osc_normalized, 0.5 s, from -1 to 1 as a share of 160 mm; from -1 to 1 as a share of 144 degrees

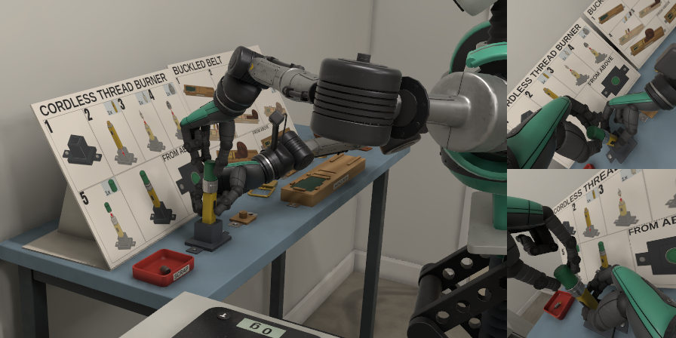R 523 132 67, 2 90 -44, 100 -3 -1, 18, tips 14 30 124, 24 63 126, 6 63 125, -10 43 56, -22 42 51. L 522 136 148, 3 0 -100, -89 45 -3, 19, tips 15 -28 125, 24 -62 125, 6 -62 126, -10 -43 56, -22 -42 51. Camera 93 1262 530, 28 -91 -31, -95 -31 3

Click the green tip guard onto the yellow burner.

[-0.004, -0.110, 0.055, 0.000, 0.000, 0.000, 0.13, 0.001, -0.084, 0.001, 0.001, 0.086, -0.004, 0.001, 0.089, 0.002, 0.002, -0.001, 0.026, -0.004, 0.001, 0.019, -0.006, 0.003, 0.143, 0.000, -0.001, 0.003, 0.12, -0.001, 0.078, 0.001, 0.003, -0.088, 0.001, 0.000, -0.092, 0.001, 0.003, 0.009, 0.026, -0.004, 0.002, 0.011]
